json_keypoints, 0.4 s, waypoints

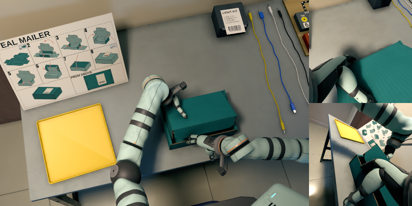R 360 -5 886, -7 8 -99, 78 62 0, 81, tips 13 -11 103, 18 89 104, 6 84 107. L 517 19 884, -61 -47 -64, -72 -1 69, 81, tips 13 31 89, 18 -110 90, 3 -111 91. Base. Camera 106 216 2143, 34 -8 -94, -23 -97 0
{"right": {"points": [368.6, -15.6, 1005.2, 321.0, -36.8, 885.9, 399.7, 25.9, 885.8], "thumb": [12.7, -10.8, 103.1], "index": [17.8, 89.3, 104.1], "middle": [5.8, 83.7, 106.5]}, "left": {"points": [590.2, 75.3, 960.4, 481.1, 18.3, 918.5, 553.7, 19.1, 848.9], "thumb": [13.3, 31.1, 89.0], "index": [17.8, -110.1, 89.6], "middle": [3.0, -110.5, 91.2]}, "base": [0.0, 0.0, 0.000]}

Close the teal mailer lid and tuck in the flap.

{"right": {"points": [371.5, -17.3, 1004.7, 323.9, -37.2, 885.3, 403.4, 24.5, 885.6], "index": [17.7, 89.5, 104.6], "middle": [1.8, 96.2, 103.3]}, "left": {"points": [589.8, 74.3, 959.1, 481.0, 17.3, 916.5, 554.0, 18.2, 847.4], "thumb": [11.4, 31.2, 88.9], "index": [17.7, -110.1, 89.6], "middle": [3.0, -110.7, 91.1]}, "base": [0.3, 0.0, 0.000]}
